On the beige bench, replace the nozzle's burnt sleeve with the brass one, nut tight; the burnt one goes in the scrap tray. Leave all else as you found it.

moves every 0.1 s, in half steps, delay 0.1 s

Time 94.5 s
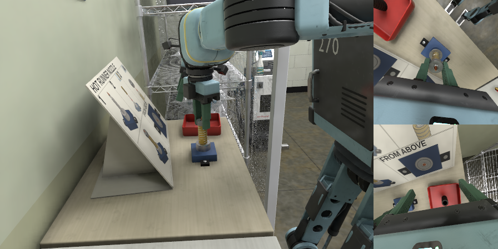C522 R488566465466594499497500600110e546506531 L506576420500600500529500404031e524505347

L499500502500606500500
L499500502499604502500e500500500
L499500502499604502500
L502500501500606500500
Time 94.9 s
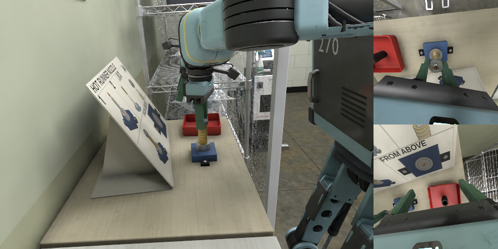C522 R488566465466594499497500600110e546506531 L505576420500600500454500411031e524505347

L502500501500608500500e500498500
L503500499498602499500
L500500500498564499500
L500500500500524500510
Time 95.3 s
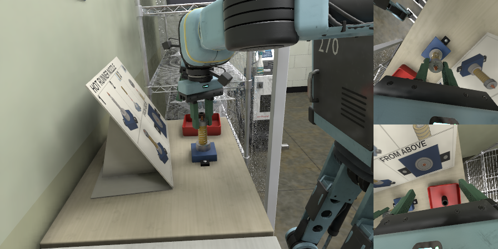C522 R488566465466594499497500600110e546506531 L505576420501600500409501459032e524505347

hold
hold
hold
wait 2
L500480500500500500539
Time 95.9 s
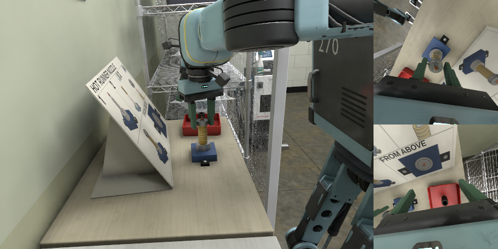C522 R488566465466594499497500600110e546506531 L506576420500600500408500460041e524505347

L503456499500500500540
L510428494500500500540
L522410487500500500540e503444479
L536404475500500500535e506438466
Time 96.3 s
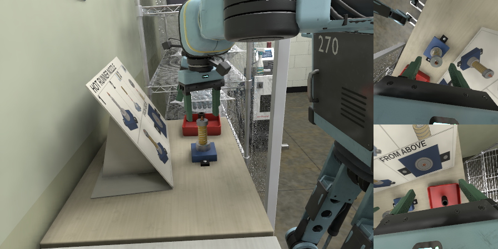C522 R488566465466594499497500600110e546506531 L507565419500600500408500460083e524497344

L549414469e507446460
L542438472
L530456481
L515478490
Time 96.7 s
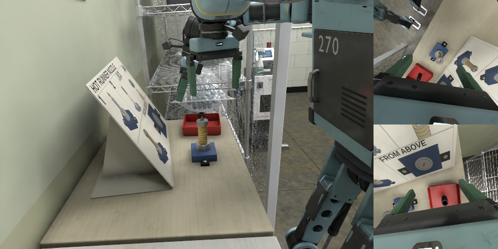C522 R488566465466594499497500600110e546506531 L516548413500600501408500460110e526488336

L504494498
hold
hold
hold
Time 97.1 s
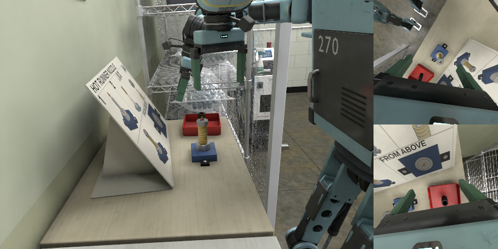C522 R488566465466594499497500600110e546506531 L517546413500600500408500460110e526488336

hold
hold
hold
hold
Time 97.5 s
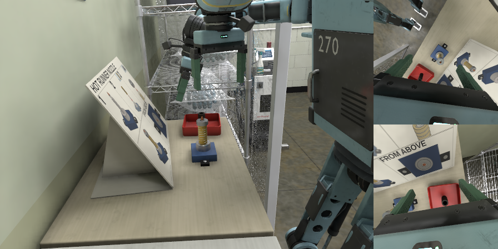C522 R488566465466594499497500600110e546506531 L517546413500600500408500460110e526488336

hold
hold
hold
hold
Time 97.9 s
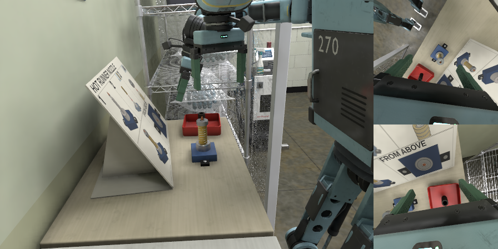C522 R488566465466594499497500600110e546506531 L517546413500600500408500460110e526488336

done
